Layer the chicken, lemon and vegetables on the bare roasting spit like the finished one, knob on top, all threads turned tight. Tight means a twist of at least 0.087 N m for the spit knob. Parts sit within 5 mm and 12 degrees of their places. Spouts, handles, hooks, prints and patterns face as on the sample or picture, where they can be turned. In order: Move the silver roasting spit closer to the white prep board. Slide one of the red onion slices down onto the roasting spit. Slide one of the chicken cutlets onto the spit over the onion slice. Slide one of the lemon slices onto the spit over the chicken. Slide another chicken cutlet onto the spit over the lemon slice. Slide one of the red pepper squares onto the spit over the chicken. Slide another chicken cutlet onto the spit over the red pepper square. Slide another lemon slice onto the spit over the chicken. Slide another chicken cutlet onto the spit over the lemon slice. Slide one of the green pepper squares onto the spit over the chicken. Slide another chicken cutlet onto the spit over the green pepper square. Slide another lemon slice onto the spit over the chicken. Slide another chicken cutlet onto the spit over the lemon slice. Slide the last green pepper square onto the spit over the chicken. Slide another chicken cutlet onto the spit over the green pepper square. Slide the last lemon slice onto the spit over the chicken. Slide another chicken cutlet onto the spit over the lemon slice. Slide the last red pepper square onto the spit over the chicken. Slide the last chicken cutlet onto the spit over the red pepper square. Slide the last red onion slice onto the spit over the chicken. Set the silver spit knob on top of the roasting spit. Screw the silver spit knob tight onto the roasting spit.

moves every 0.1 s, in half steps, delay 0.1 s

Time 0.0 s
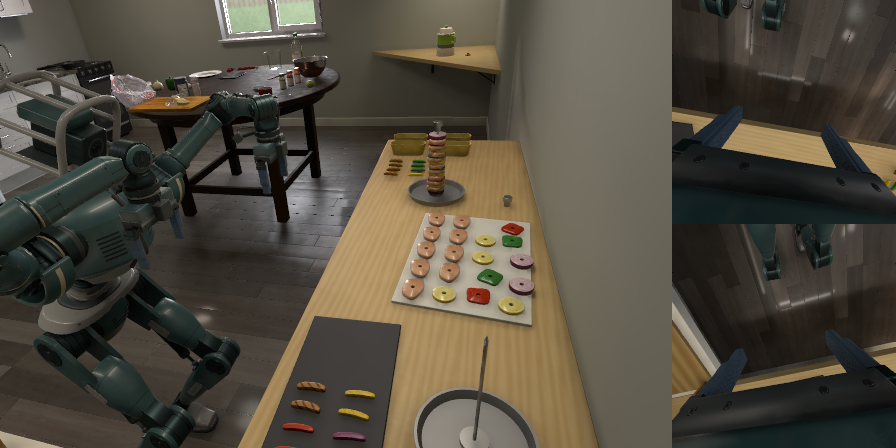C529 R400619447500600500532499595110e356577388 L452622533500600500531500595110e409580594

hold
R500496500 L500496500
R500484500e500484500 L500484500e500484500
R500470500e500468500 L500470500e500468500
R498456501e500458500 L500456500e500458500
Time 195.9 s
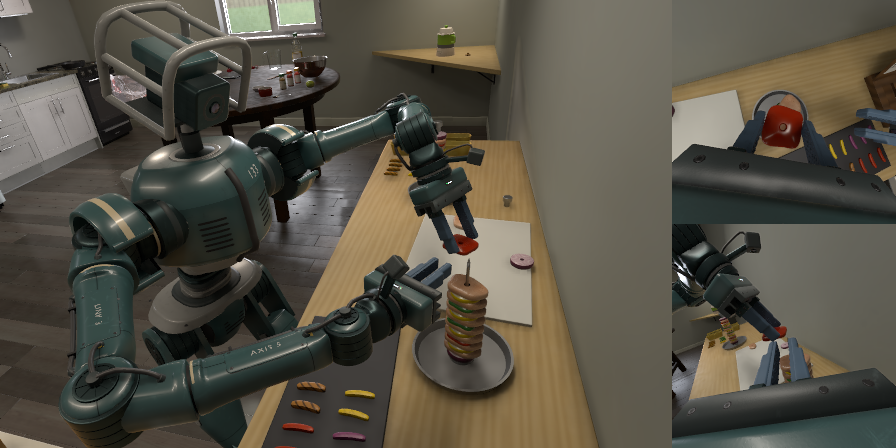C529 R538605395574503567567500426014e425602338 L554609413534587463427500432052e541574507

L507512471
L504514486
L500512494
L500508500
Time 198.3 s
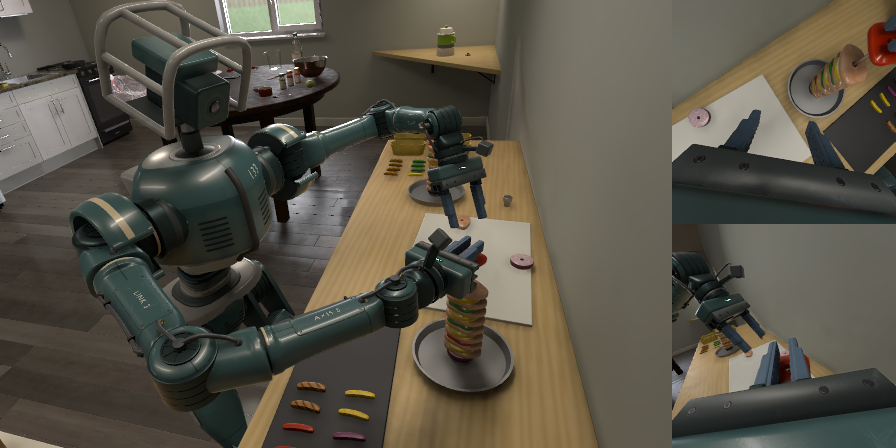C529 R557608412574504568568500426014e445604351 L566620454518589458408500460064e530586542

R502550499 L525548592504522502500
R498562501 L526550593503520500500
R498564501 L526550590503520500500
R498556501 L526548590506522500500
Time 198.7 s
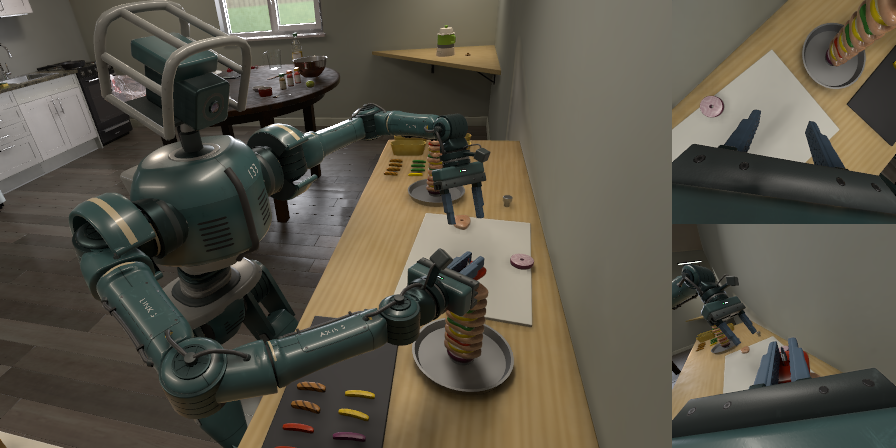C529 R557619412574503567567500426014e446614354 L572632476510590458403500477064e519591556

R498542501 L526548590506522500500
R497526500 L526550593503522500500
L526550593503520500500
L526550590504520499500
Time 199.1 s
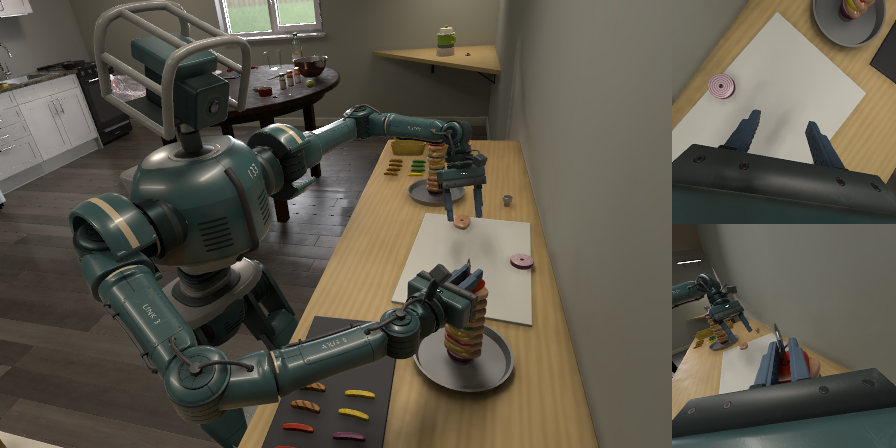C529 R557623412574503567567499426014e445617355 L576641494504591459400500491064e515592560

L527550592504522499500
L526550593504522499500
L526548593504522499500
L527548592504522499500
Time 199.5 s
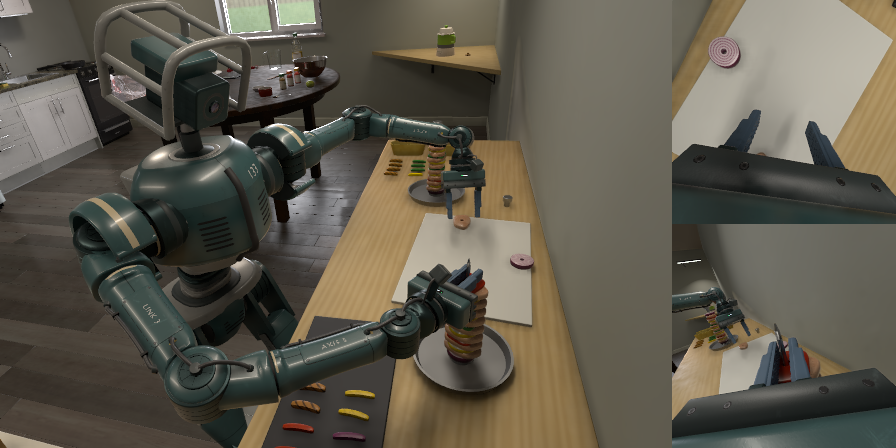C529 R557623412574503567567499426014e445617355 L582653517497593462400500509064e513592561

L528550589504520499500
L525548586504520499500
L523542580504518499500
L518530558504512499500
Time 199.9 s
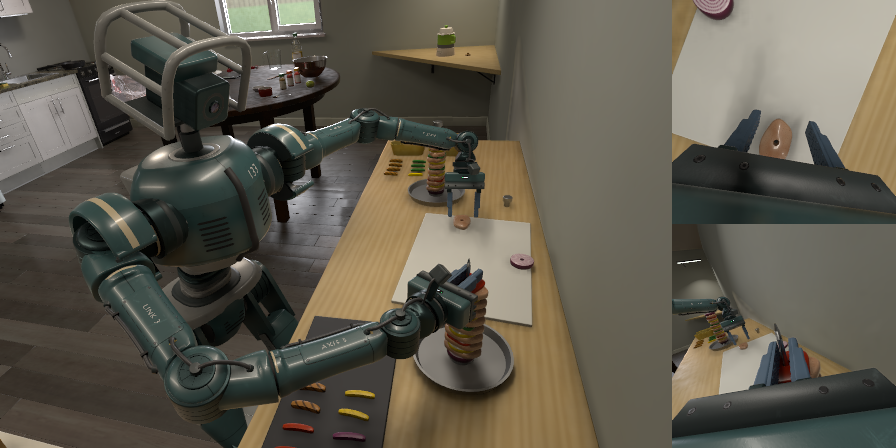C529 R557623412574503567567499426014e445617355 L587663536492593465403500523064e519594556

L511520535503508497500
L506508516502504499500
hold
hold
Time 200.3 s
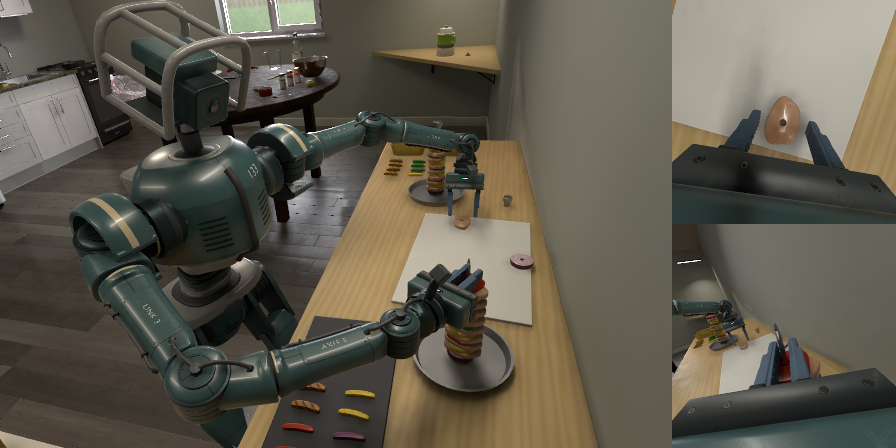C529 R557623412574503567567499426014e445617355 L588665541491594467404500527064e521595554

hold
hold
L500518500500498500497
L499534498500498500496
L500534497500498500500
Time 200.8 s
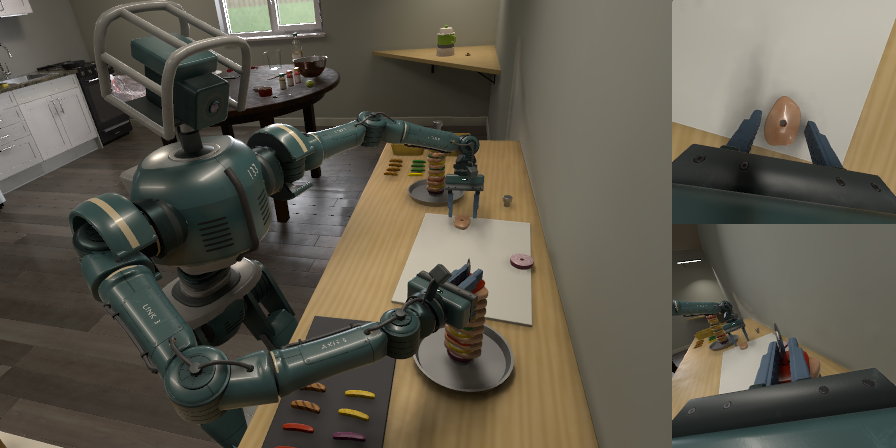C529 R557623412574503567567499426014e445617355 L588668541491594467403500526060e521595554

L502524499500498500497
L500514500
L500504500500500500497
hold
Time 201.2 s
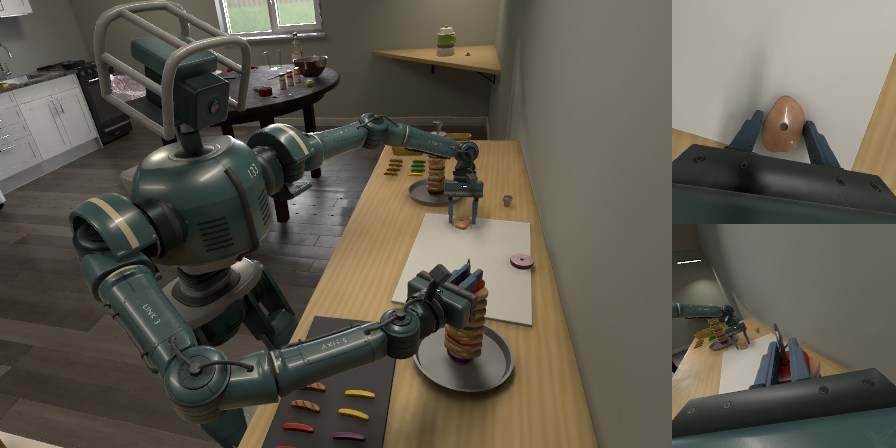C529 R557623412574503567567499426014e445617355 L588672541491594467403500525054e522596553

L502502499500500500497
hold
R497510500 L502502499500500500497
R496494498
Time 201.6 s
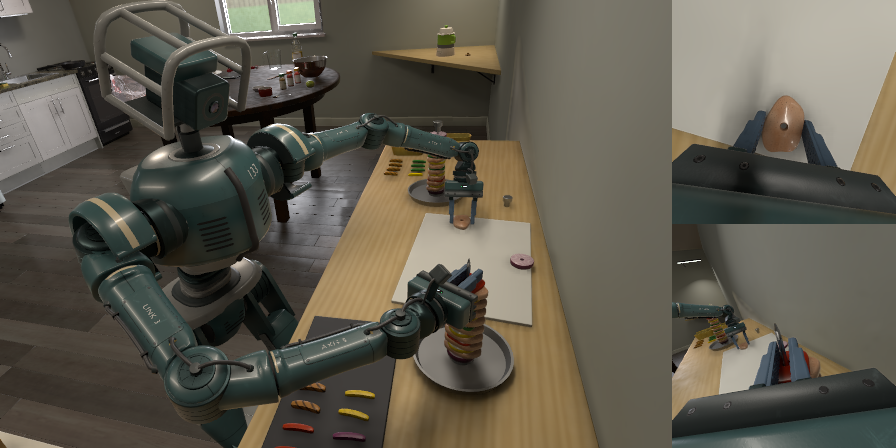C529 R557623412574503567567499426014e445617355 L588672541491594467403500525051e522596553

R492478494 L502498499
R478462480 L500482497500500500496
R462458467 L496462493500500500509
R447456453 L488450473500494500500
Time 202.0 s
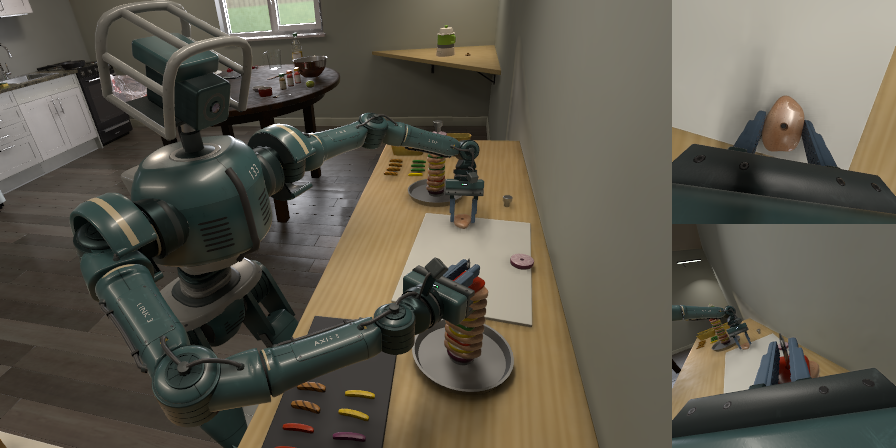C529 R554618409574504567567500426014e443613352 L588669540491594467403500525051e522596554

R442456447 L483450452500486500500
R443458448 L476450431500482500500
R450464456 L473450421500480500500
R463472468 L471450415500478500500
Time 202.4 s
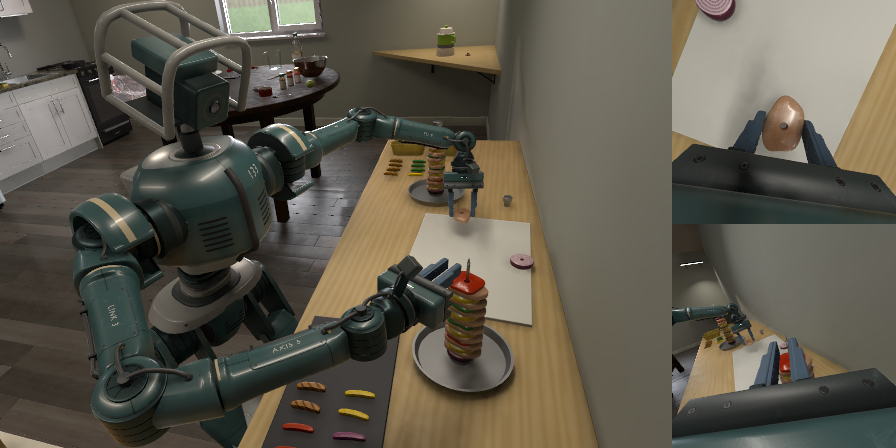C529 R541607397574504567567500426014e428605340 L583657526496594467401500513051e514592561

R478482480 L471448412498478501500
R491492492 L472450414498478501500
L472452414498478501500
L471452412498478501500
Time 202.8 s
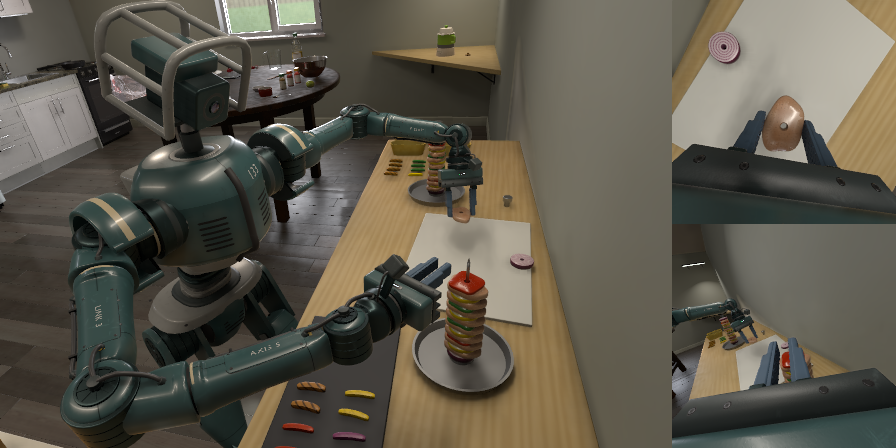C529 R538605395574504567567500426014e425604338 L577646507502594466400500496051e511591563

L469452411500476500500
L468454412500476500500
L468456412498478501500
L471456412498478501500
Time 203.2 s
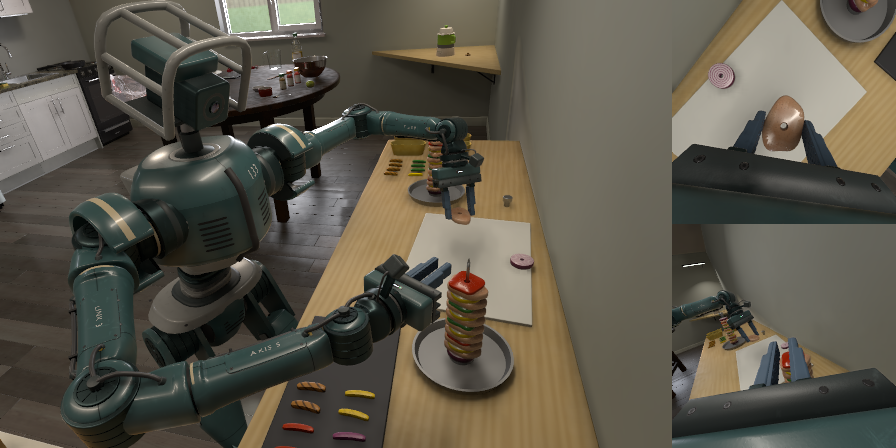C529 R538605395574503567567500426014e425604338 L571636488508594467402501479051e515591560

L469456411500478500500
L469458411500478500500
Re500502500 L469458411500478500500e547490450
L469460411500476503500
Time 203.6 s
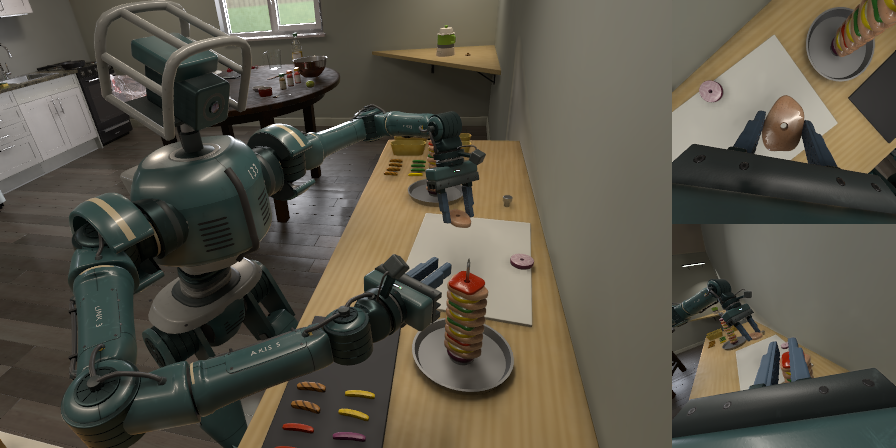C529 R538605395574503567567500426014e425604338 L565628471513594468406501465051e522591554

L469460411498476501500
L468462409500478500500
L468462409500478500500
L469464411500478500500e539472415
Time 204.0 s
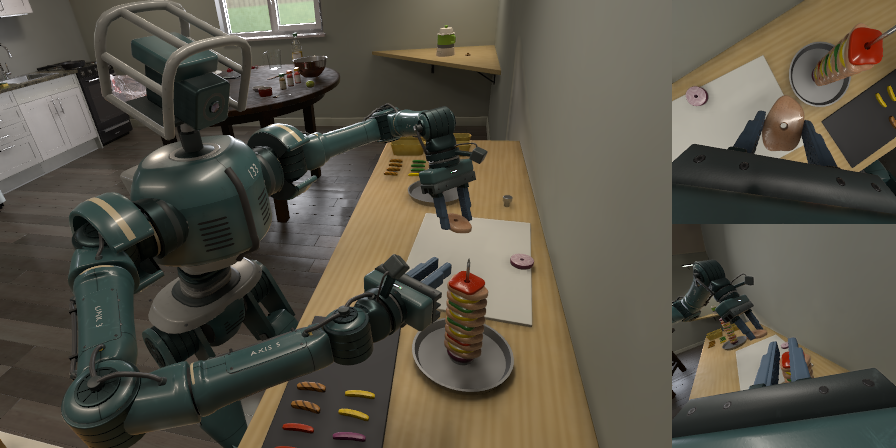C529 R538605395574503567567500426014e425604339 L558618448518594471415500448051e535587535

L469466411500478500500
L472468417500480500500
L473470424497482500500
L481478443497486500500
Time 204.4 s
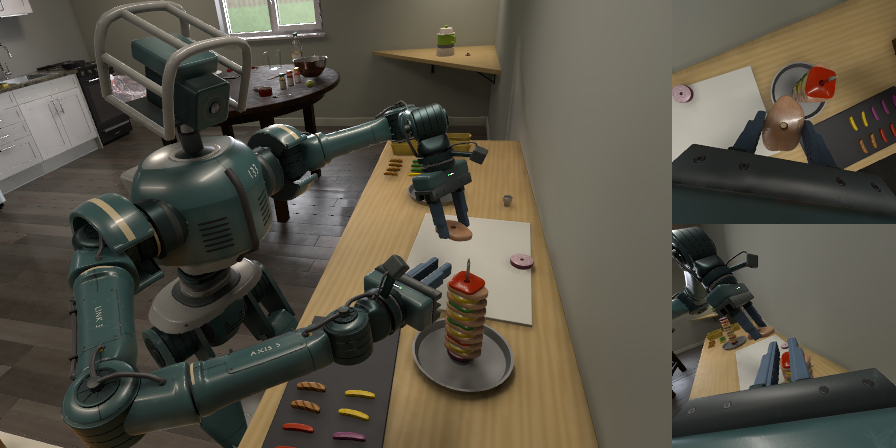C529 R538605395574503567567500426014e425604339 L553612432522594474422500437051e540582520

L489488465500492500500
L496496485500496500500
hold
hold
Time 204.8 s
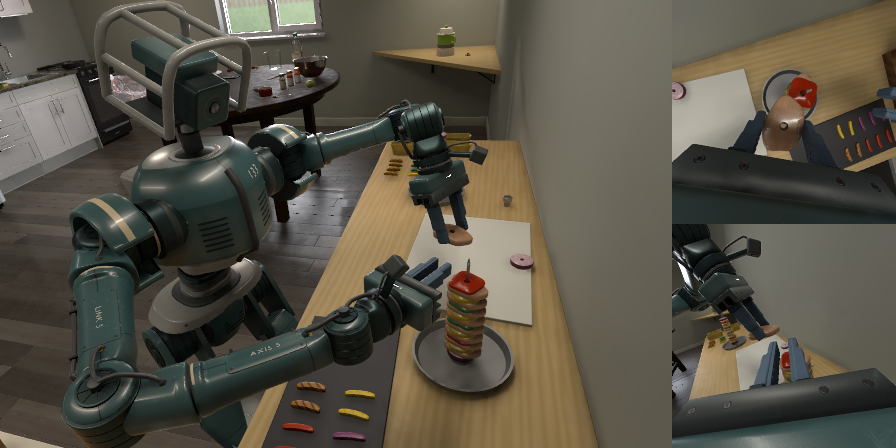C529 R538605395574503567567500426014e425604339 L551609425523594475426500433051e542580510

L500500500
hold
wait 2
L505500481
L508500460
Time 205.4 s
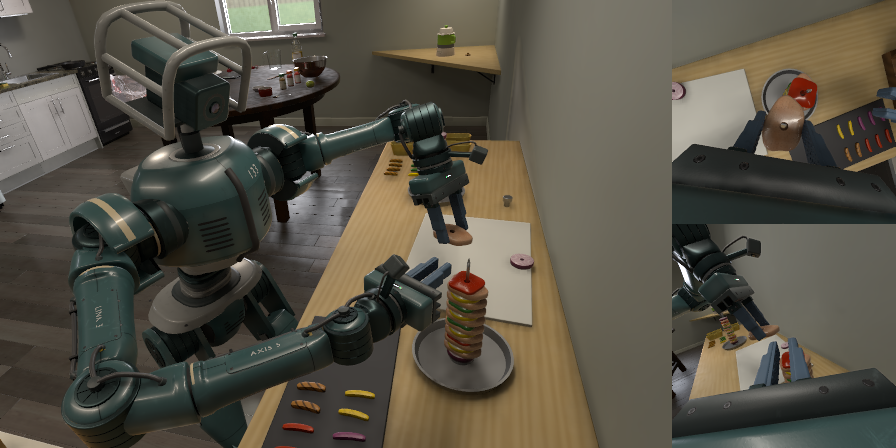C529 R538605395574504567567500426014e425604339 L551609424523594474426500433051e542579509

L511502444
L514502439
L513504450
L509508464
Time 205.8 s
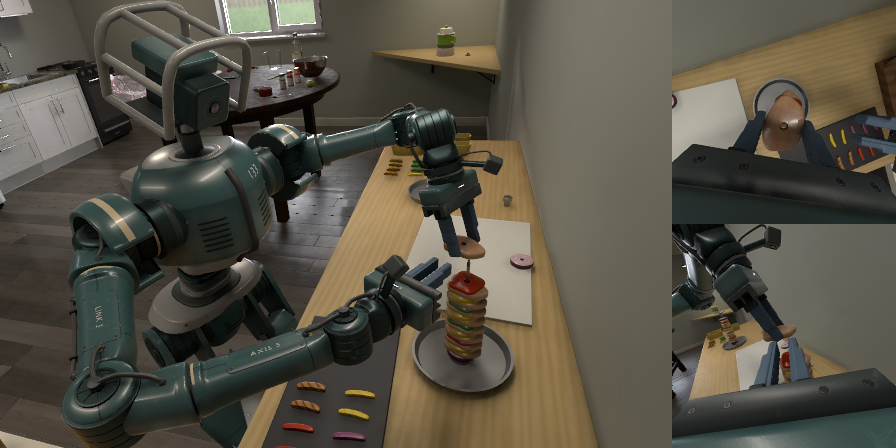C529 R538605395574503567567500426014e425604338 L554610412523594475426500433051e542579498

L504512483
L500514494
L500510500
hold
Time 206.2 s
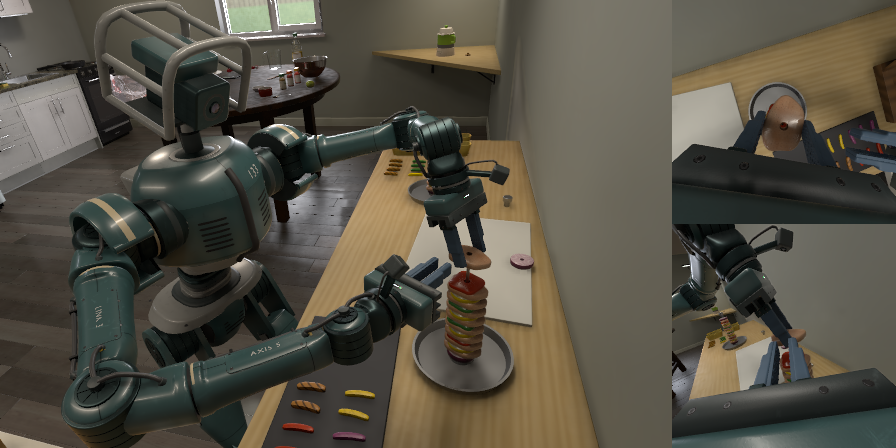C529 R538605395574503567567500426014e425604339 L554612410523594475426500433051e542580496

hold
hold
L500500500500500500519
L500502500
hold
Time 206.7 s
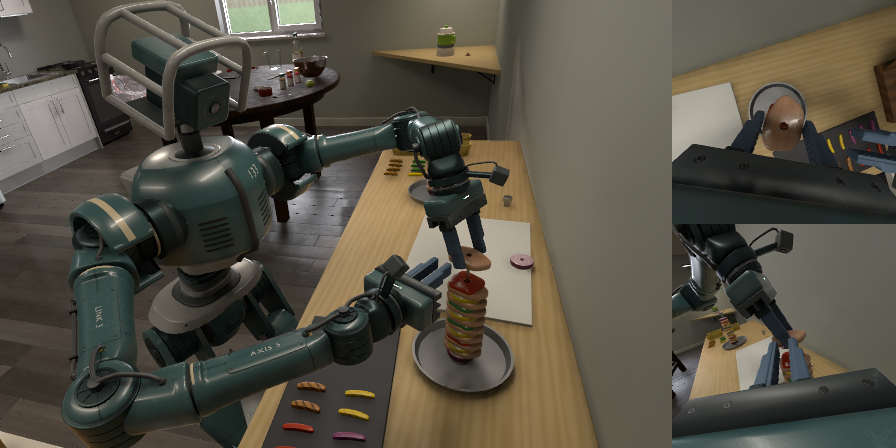C529 R538605395574503567567500426014e425604339 L554613410523594474426500433063e542580496

L500498500
L501480502
L505462506500498500500
L518462521500492500500
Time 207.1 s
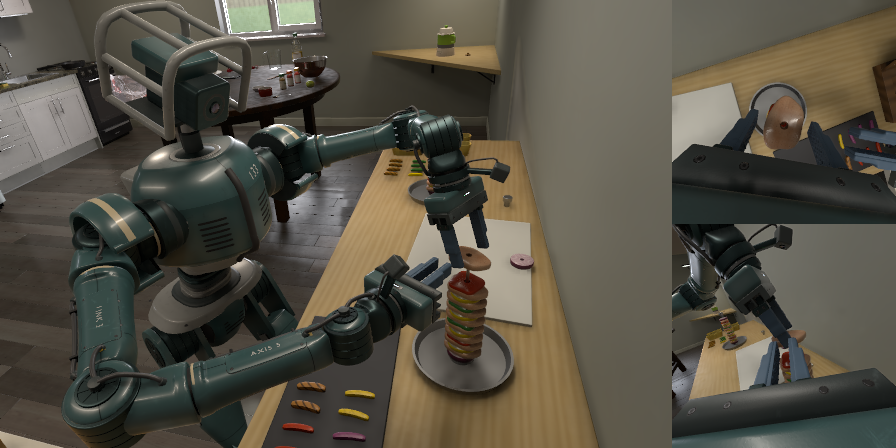C529 R538605395574503567567500426014e425604339 L555609410523594475426500432070e542578496

R503500503 L535476541499486498500
R518500516e519492507 L554490564497480497500
R534498531 L566502578497474497500
R552496550 L569518583497472497500
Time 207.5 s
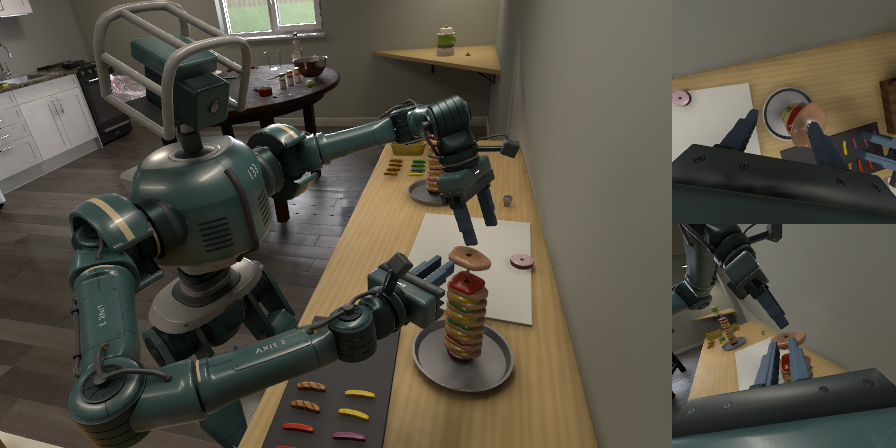C529 R541605398574503568568500426014e429603340 L565605423529593477437500422070e542578506

R564498558 L567534580497472497500
R564502558 L563550575496472495500
R554508549 L559560570499472496500
R536520530 L555566566499472496500e490522547
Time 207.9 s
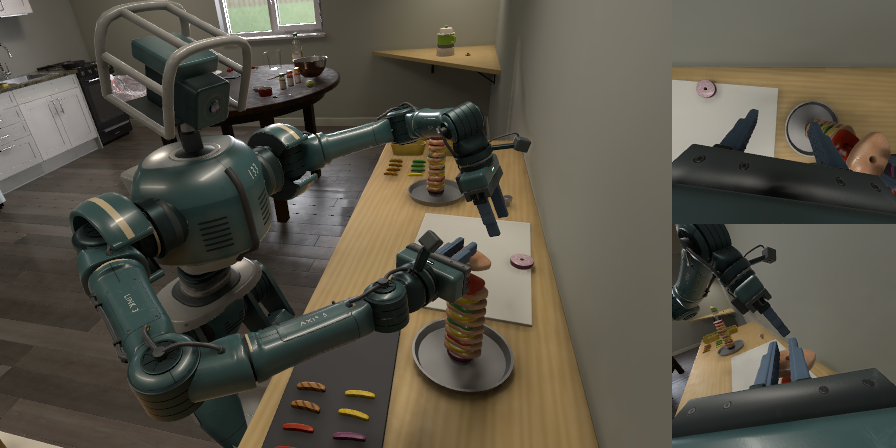C529 R555605410574504568568500426014e444604349 L579616440536592482455500411070e541584519

R518534516 L553570563499470496500e489520543
R508542506 L553572563499472496500
R501552502 L554572564498472494500
R501568502 L555576566499472496500
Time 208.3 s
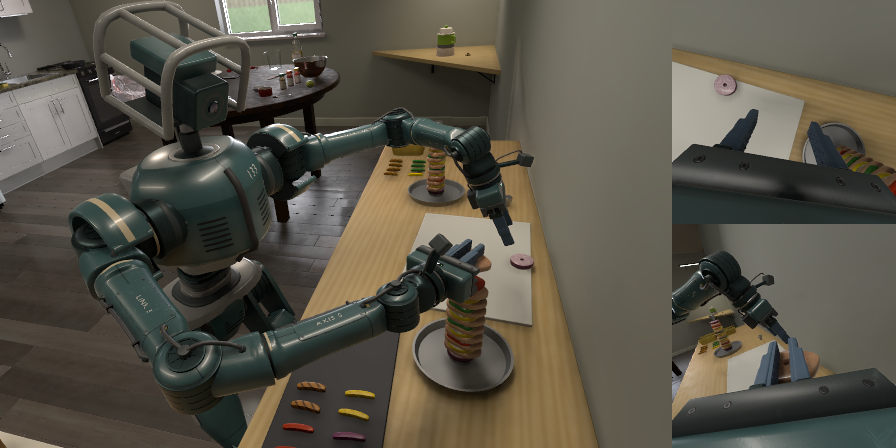C529 R557610412574502567567499426014e446607352 L589629452541590488473500404070e539588526

R503568500 L554576564499472496500
R500558500 L554574562499472496500
R500550500 L554574564499472496500
R501536502 L554574564500472494500
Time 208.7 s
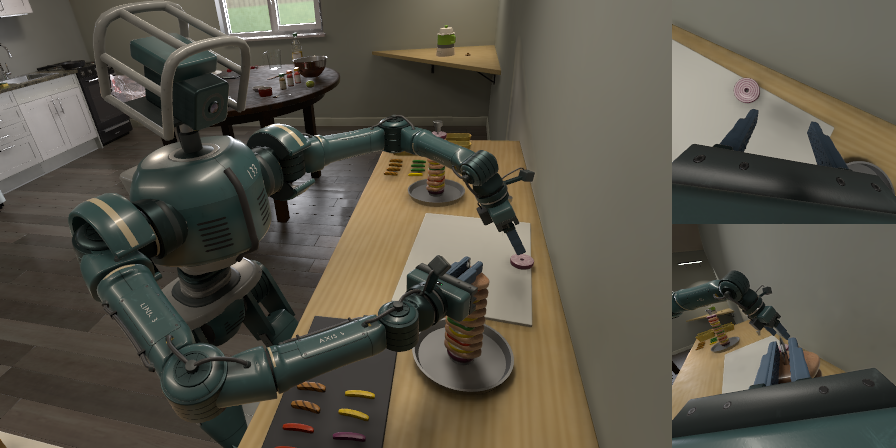C529 R557619412574502567567499426014e445615354 L600645467546589497494500400070e537593532

L553572563500472494500
L550570560500472497500
L545564554500476497500e502510493
L533546540502484496500e502506493
